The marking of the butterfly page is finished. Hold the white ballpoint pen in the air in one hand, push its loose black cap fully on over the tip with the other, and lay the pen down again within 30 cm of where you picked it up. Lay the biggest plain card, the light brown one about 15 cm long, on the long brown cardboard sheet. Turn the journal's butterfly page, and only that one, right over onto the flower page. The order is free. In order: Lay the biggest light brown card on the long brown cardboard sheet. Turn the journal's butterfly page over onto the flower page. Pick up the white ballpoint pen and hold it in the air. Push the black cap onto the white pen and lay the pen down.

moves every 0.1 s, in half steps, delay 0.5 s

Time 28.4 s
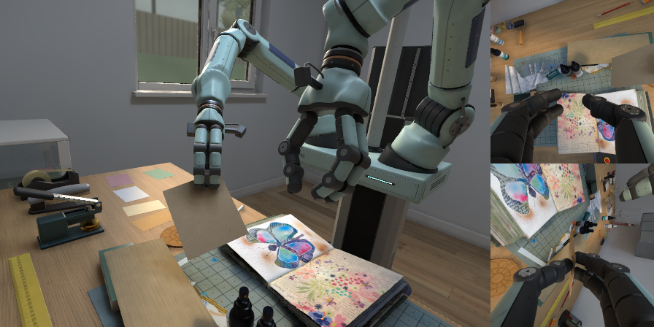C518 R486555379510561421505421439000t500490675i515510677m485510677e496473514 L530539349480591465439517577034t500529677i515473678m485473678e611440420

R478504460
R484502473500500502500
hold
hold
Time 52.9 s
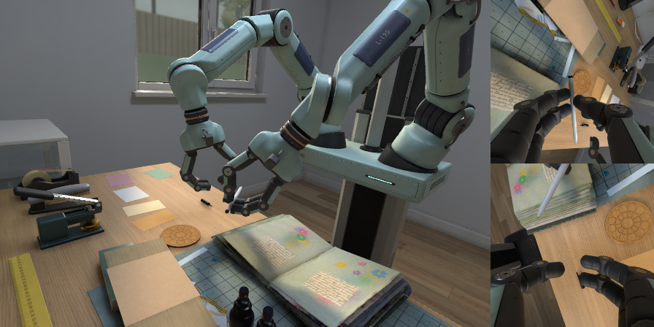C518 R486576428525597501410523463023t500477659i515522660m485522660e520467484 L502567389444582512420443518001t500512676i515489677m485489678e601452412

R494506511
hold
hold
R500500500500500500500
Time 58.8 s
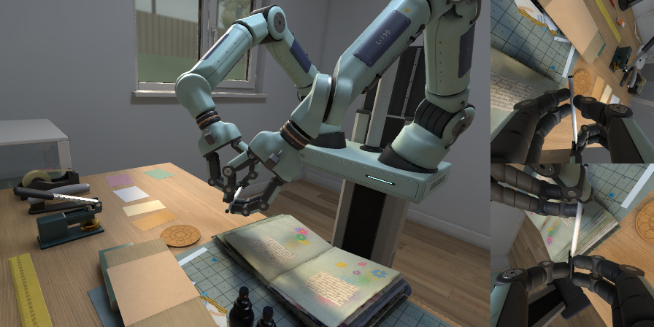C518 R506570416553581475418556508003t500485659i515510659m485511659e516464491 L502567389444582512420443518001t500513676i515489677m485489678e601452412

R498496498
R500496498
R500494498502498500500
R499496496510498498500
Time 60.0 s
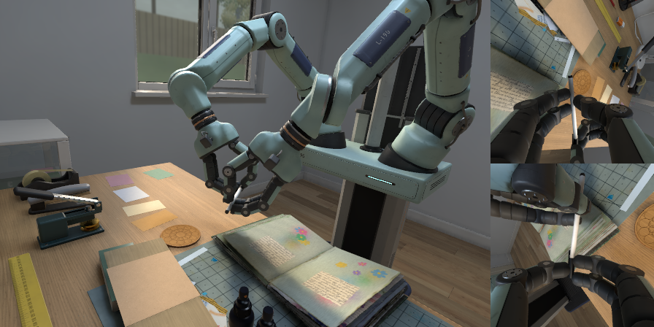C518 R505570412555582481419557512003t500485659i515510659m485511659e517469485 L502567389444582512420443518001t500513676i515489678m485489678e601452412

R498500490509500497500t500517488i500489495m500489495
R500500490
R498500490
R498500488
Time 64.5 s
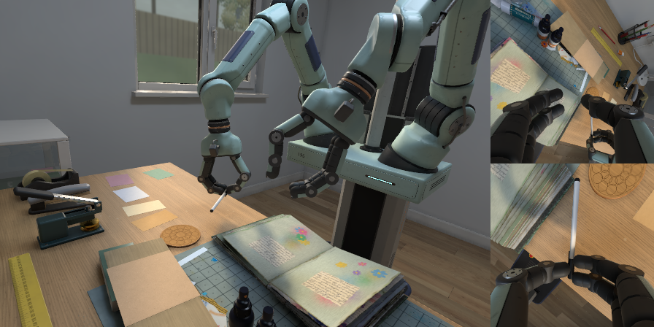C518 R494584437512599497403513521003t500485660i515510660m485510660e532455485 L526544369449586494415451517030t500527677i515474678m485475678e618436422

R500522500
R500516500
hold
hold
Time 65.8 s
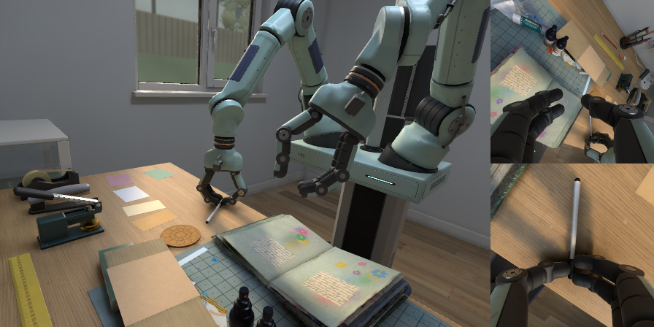C518 R491596444500600500402500521003t500485660i515511660m485511660e534458480 L528543367451587492413453517030t500527677i515474678m485475678e618435423

Rt500494500i500509500
Rt500497500i500505500m500505500
Rt500500499
hold
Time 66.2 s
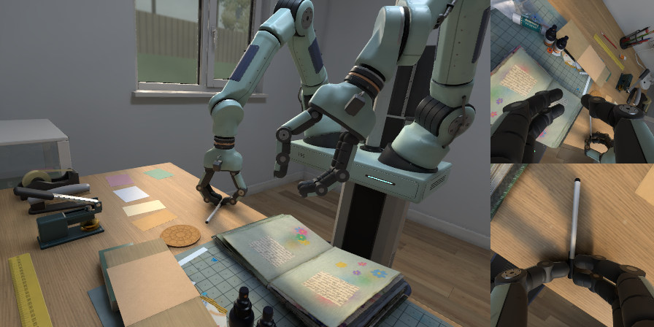C518 R491596444500600500402500521006t500484659i515512660m485512660e534458481 L528543367451587492413453517030t500527677i515474678m485475678e618435423

R500498500i500501500m500501500
R500488500t500496500i500504500m500505500
R500474500t500493500i500508500m500508500
R494454501497500504500t500493500m500508500
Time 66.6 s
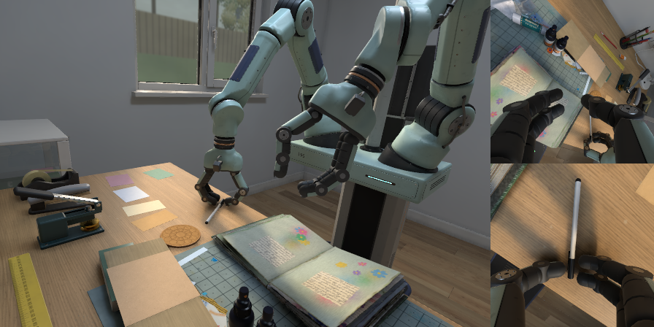C518 R491596444500600500402500521019t500478659i515520660m485519660e534458480 L528543367451587492413453517030t500527677i515474678m485475678e618435423

R483438505495502509500t500495500i500505500m500505500
R464428513487504520500
R447426516477504531500
R440430519474504534500
R447438518479504531500
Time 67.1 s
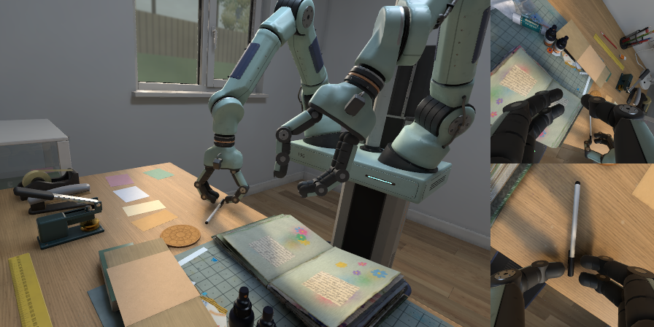C518 R491594444500600500402500521025t500475658i515523660m485523660e535457481 L528543367451587492413453517030t500527677i515474678m485475678e618435423

R462456512484502522500
R477474507490502515500
R487488504
hold
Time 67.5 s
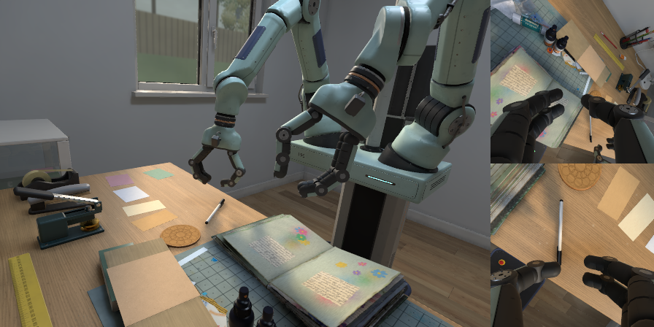C518 R483579445486599490404489524035t500470658i515528660m485528660e540446491 L528543367451587492413453516030t500527677i515474678m485475678e618435423

hold
hold
hold
hold
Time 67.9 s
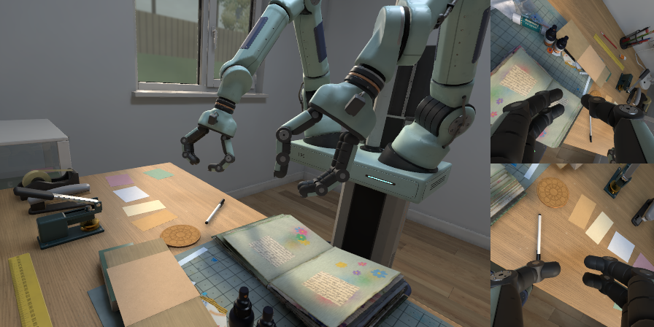C518 R474569448470593478407476528035t500470658i515528660m485528660e542439499 L528543367451587492413453517030t500527677i515474678m485475678e618435423

hold
hold
hold
hold
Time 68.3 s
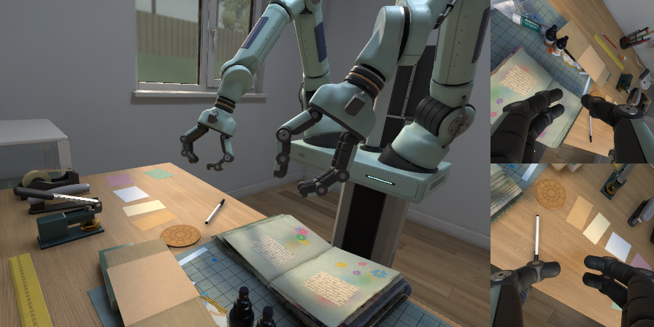C518 R474569448469592478407475528035t500470658i515528660m485528660e543438499 L528543367451587492413453517030t500527677i515474678m485475678e618435423

hold
hold
hold
hold
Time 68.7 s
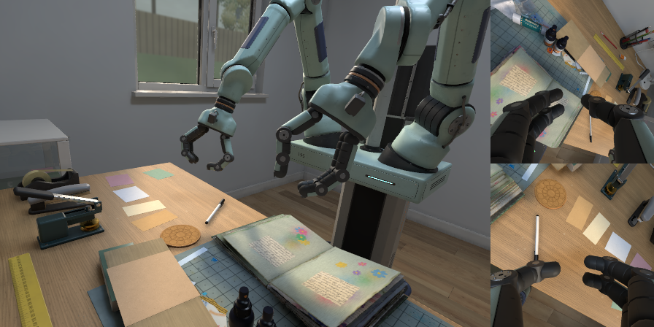C518 R474569448469592478407475528035t500470658i515528660m485528660e543438499 L528543367451587492413453517030t500527677i515474678m485475678e618435423

hold
hold
hold
hold
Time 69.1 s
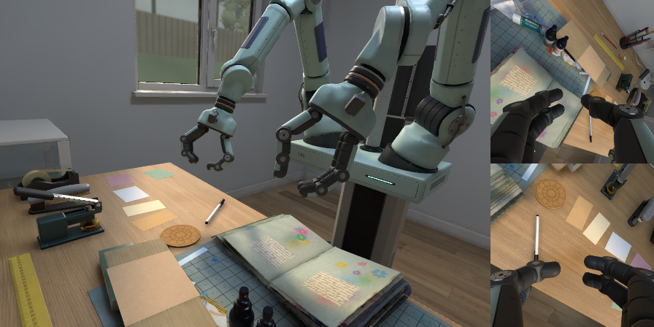C518 R474569448469592478407475528035t500470658i515528660m485528660e543438499 L528543367451587492413453517030t500527677i515474678m485475678e618435423

done
